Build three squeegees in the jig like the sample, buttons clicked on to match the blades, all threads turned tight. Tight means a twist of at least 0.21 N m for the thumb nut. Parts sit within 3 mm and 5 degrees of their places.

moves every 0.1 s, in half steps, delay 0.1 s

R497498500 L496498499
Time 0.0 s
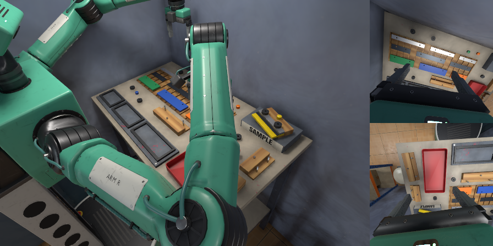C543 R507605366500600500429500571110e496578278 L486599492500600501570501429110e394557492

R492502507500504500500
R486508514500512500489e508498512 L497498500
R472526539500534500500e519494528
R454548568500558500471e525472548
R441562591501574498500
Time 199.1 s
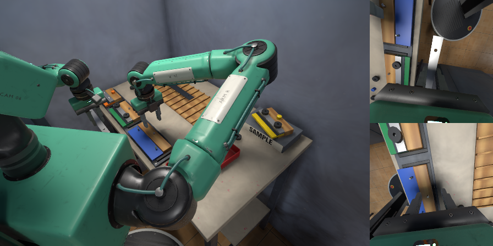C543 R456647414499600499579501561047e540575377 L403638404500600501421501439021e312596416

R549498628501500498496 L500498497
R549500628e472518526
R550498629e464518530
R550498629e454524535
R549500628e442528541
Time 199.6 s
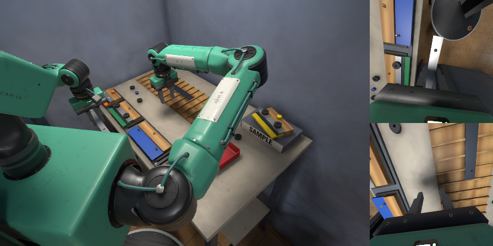C543 R468647447499600499579501561043e534579382 L403638404500600501421501439021e312596416

R545500623e430526544
R541500612
R530510578
R516520544
R508526516
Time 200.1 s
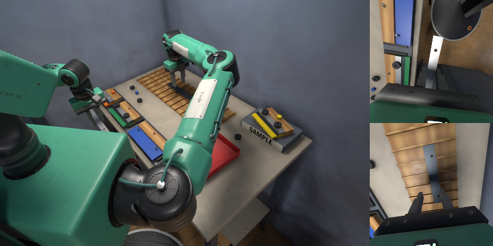C543 R480649478499600499579501561043e516588393 L403638404500600501421501439021e312596416

R500524503
R500514497
R500504497500500500500
hold
hold
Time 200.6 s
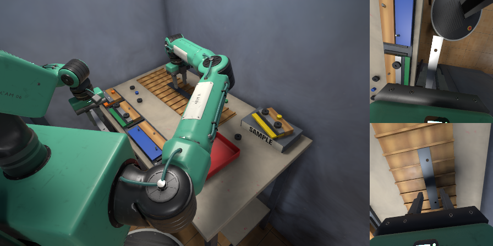C543 R481653480499600500579501561043e515590393 L403638404500600501421501439021e312596416

R500514497
R498530499
R498538499
R500534497
R501526496
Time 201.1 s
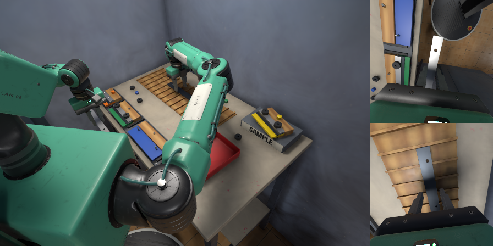C543 R480659480499600500579501561043e515593394 L403638404500600501421501439021e312596416

R502514497500500500493
R500504497
R500502497
hold
R500502497502500501486
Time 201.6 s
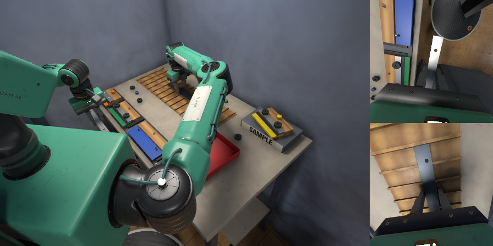C543 R480662480500600499579501561036e515595394 L403638404500600501421501439021e312596416

hold
R500502497500500500500
hold
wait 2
R500486497
R500466497
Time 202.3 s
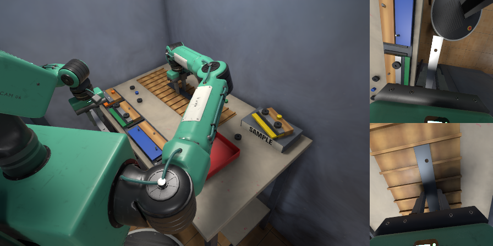C543 R480662480500600500579501561031e515594394 L403638404500600501421501439021e312596416

R499434492
R495416478
R482436445
R467470410
R458490385
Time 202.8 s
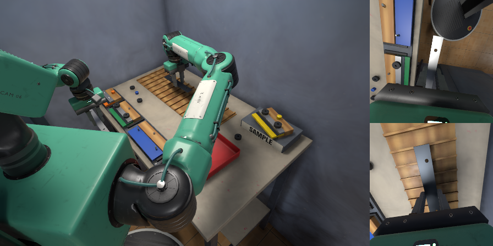C543 R477648472500600500579500561031e524584389 L402638404500600501421501439021e312596416

R454496371e562476460
R452498365e551478464
R450498363499500502500e541478468
R449498365e532480472
R449498365e522482479
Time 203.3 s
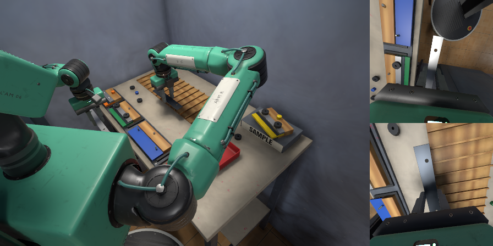C543 R465647437500600501579500561031e538577379 L403638404500600501421501439021e312596416

R449498365e512482484
R451498366
R451498369
R455500377
R465504409
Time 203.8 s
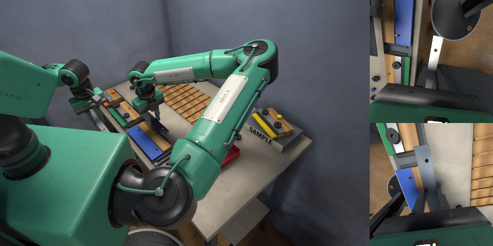C543 R453647405500600500579500561031e540573376 L403638404500600501421501439021e312596416

R476506443e488494508
R488510473e492500507
R497514490e496506505
hold
R500500497
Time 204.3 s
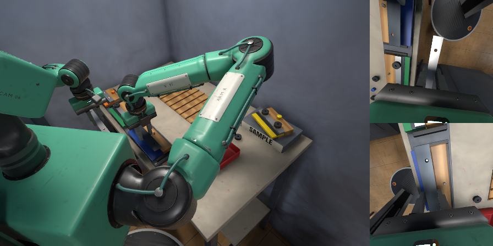C543 R448650391500600499579501561031e537572377 L403638404500600501421501439021e312596416

hold
hold
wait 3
R501500498
R501504498502500501500
R500506497
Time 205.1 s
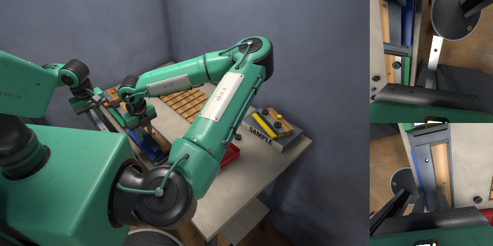C543 R448650391500600499579501561031e537572378 L403638404500600501421501439021e312596416

R500508497
R500508497
R500508497
R501508498
R501506498
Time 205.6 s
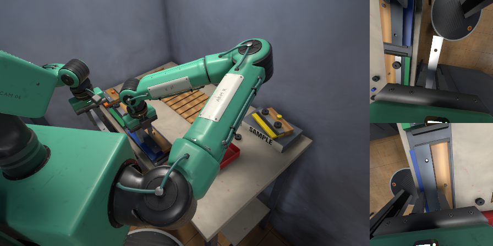C543 R448653391499600500579501561032e537574378 L403638404500600501421501439021e312596416

hold
R500500497
hold
hold
R501502498
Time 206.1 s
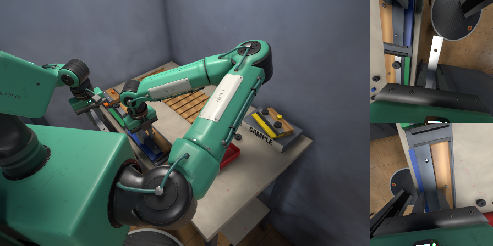C543 R448654391499600500579501561031e537574379 L403638404500600501421501439021e312596416

R501508498
hold
R500502497500500500510
R500500497500500500509
hold
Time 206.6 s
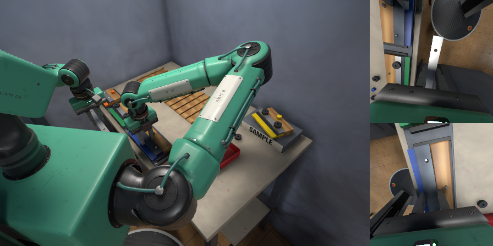C543 R448656391499600500579501561041e537575379 L403638404500600501421501439021e312596416

hold
R501496498
R501480498
R501460498 L502498497
R502432497502498501500 L512500494
R512414497500494500500 L529502490
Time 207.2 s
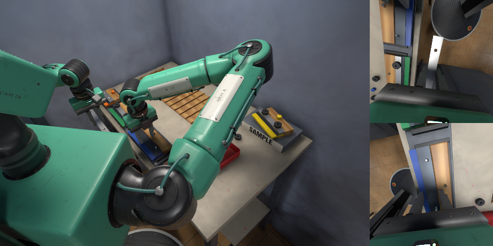C543 R448651391499600500579501561040e538573378 L403638404500600501421501439021e312596416

R550432499500478500500 L566510481
R590466500500462500500e575504432 L601516473
R624490501500450500500 L625520469
R640496504500442500497 L631520464e643502532
R644498502501438498500 L627520463e643502519
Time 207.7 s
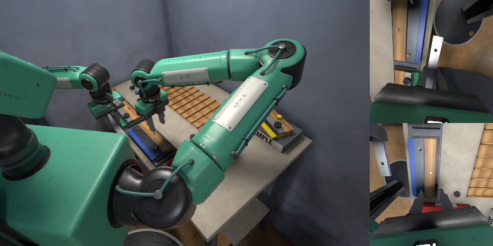C543 R465638392499600500561501579040e554571362 L423641399500600501421500439021e336597425

R642500501500438497500 L615520468e629508508
R642500501500438497500 L583518476e591508501
R643500504500438497500 L548516487
R642498505500438497500 L519514495
R639500505500438497500 L502512497
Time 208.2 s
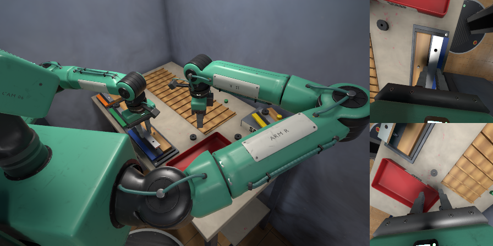C543 R509638393498600500501500600037e576585326 L450648392500600501421500439021e365599427

R629502505500442497500e520526427 L496506499
R613512503501450498500e511520445
R574542503501468498500e507520465
R534570502500484497500 L498498499
R509566502
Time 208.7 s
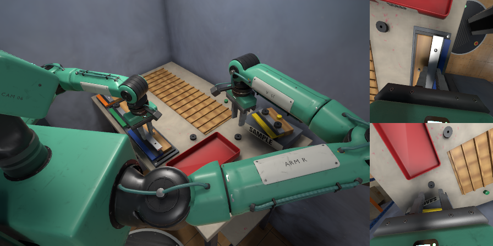C543 R537645395498600500460499592037e580592312 L450649392500600501421501439021e365600427

R500546500
R498522499
hold
hold
hold
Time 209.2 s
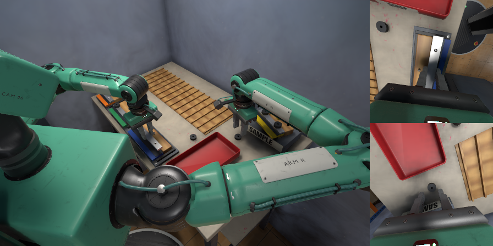C543 R538654395499600500459500591037e580594312 L451649392500600501421501439021e365600427

hold
hold
R494496501 L496498499
hold
L496498499
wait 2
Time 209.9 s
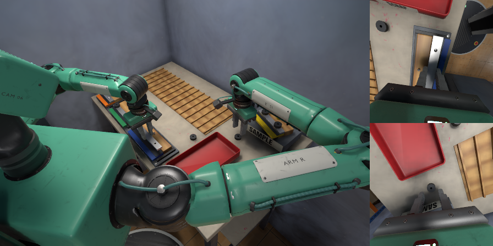C543 R538653395499600500459500591037e580594312 L450649392500600501421501439021e365600427

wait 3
R496514499 L496500499
R496532499 L496502499502500501500
R498540499 L497506500
R500538497 L498508499
R497528498 L497508498
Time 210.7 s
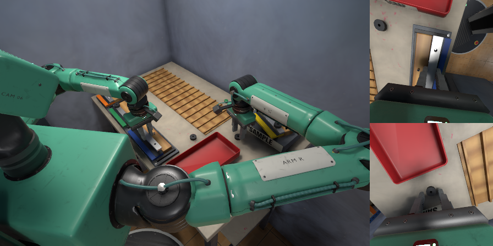C543 R538662395499600500459500591037e580596313 L450651393499600502421501439021e365601427

R497516498500500500494 L496508499
L497508500
R498500499500500500481 L498506499
hold
hold
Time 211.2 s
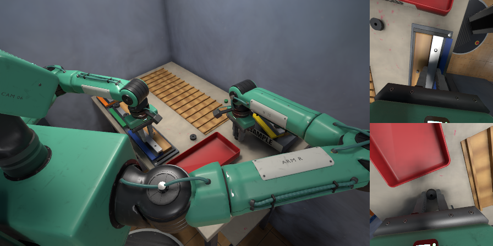C543 R537664395499600500459500591026e580596313 L450653393500600502421501439021e365602427

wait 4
L498508499
L498516499500500500510
hold
hold
hold
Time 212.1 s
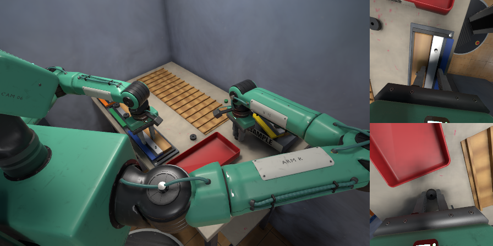C543 R537664395499600500459500591026e580596313 L450655393499600502421501439031e365603427

hold
L497500498500500500490
hold
hold
L497498500500500500508
hold
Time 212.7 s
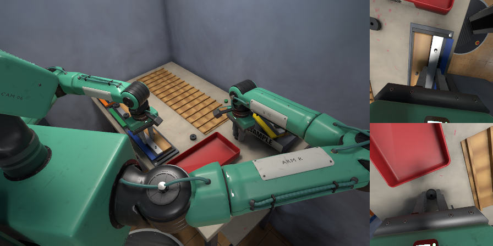C543 R537664395499600500459500591026e580596313 L450655392499600502421500439024e365603427

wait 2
L498496499
L498486499
L497472500501498498500
L493462512501488498500
L489460533500472500500
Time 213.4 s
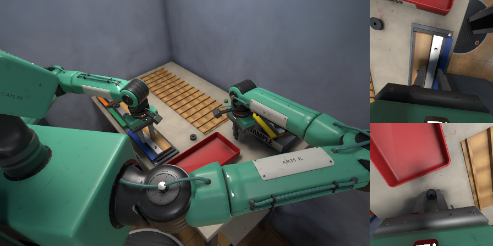C543 R537664395499600500459500591026e580596313 L449651393500600502422501438030e364601427

L480474571500440500500
L468490605500412500504
L463498624501398498500
L462500628501394498500e444496496
L462500631501392498500e453492495
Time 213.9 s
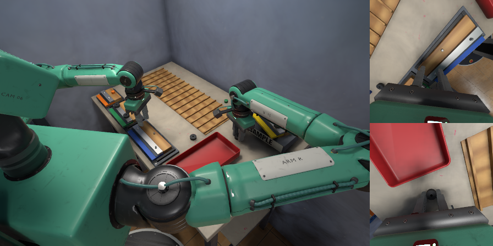C543 R537664395499600499459500591026e580597313 L442647418500600501482501402034e349599427

Re499494504 L461498633501390498503
L462498631501390498500
L461498630500392500500
L463500624502396501500
L468500615503406500500
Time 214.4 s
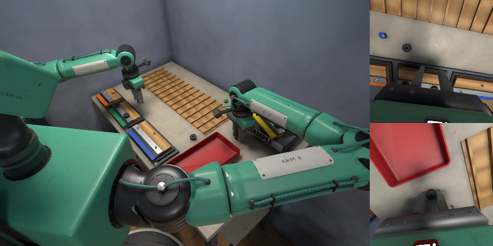C543 R537664395499600499459500591026e580596313 L432647454500600500575500434037e344598426

L478510579503434500500
L486520543503462500500
L495526516
L498526503
L500516497500500500500
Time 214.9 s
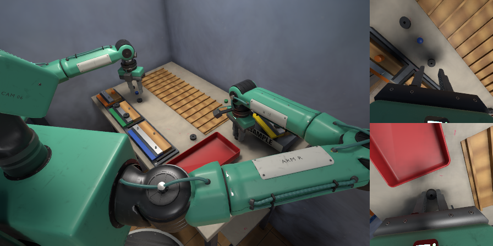C543 R537664395499600500459500591026e580596313 L427652470500600501596501472037e345602426

hold
hold
hold
L497514498
L497532498500502500500e504510501
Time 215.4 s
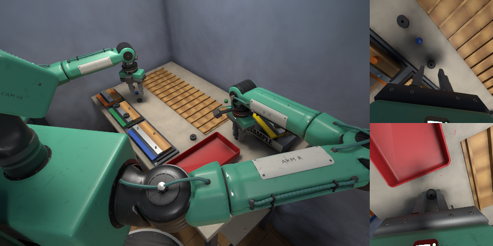C543 R537664395499600500459500591026e580596313 L428653470500600501596501472037e345602426

L498542499
L498538499501502498500
L498528499
L497516500500500500494
L498506499
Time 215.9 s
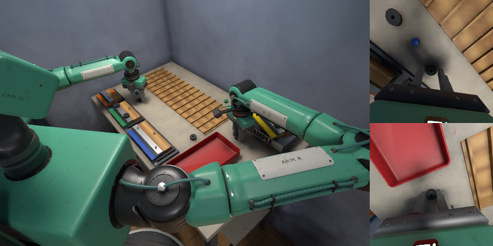C543 R537664395499600499459500591026e580596313 L428663470500600501596500471035e345606426

L498502499500500500486
hold
L497498498
hold
hold
L498498499
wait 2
R498486499 L498486499
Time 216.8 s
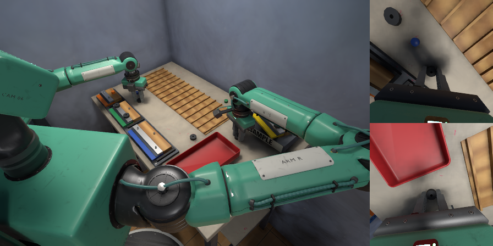C543 R537664395499600499459500591026e580596313 L428664470500600501596501471026e345606426

R498468499 L498470499
R497432498 L497440498
R496400499 L494418498500496500500
R491390498500496500500e497470508 L484424498500480500500
R482402496500486500500e496470512 L474446497500460500500
